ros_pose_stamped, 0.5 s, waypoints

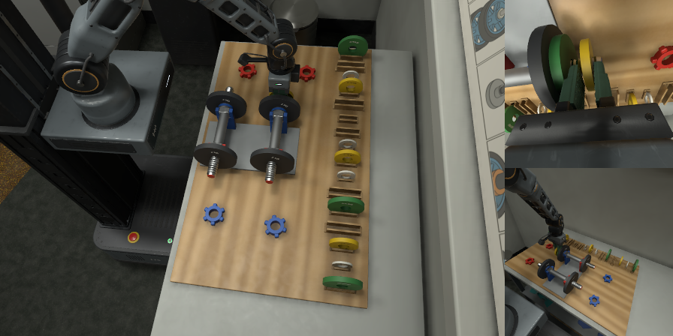R 508 102 125, -1 0 -100, 3 100 0, 16. Base. Camera 575 -584 1006, -12 45 -89, 99 12 -7
pose: {position: {x: 0.5078, y: 0.1021, z: 0.1245}, orientation: {x: -0.014, y: -1.000, z: 0.002, w: 0.003}}
gripper: {position: 0.0165}
base: {forward: 0.0000, left: 0.0000, turn_left: 0.000}

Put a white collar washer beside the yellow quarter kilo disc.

pose: {position: {x: 0.5448, y: 0.1048, z: 0.1576}, orientation: {x: -0.013, y: -1.000, z: -0.001, w: -0.004}}
gripper: {position: 0.0295}
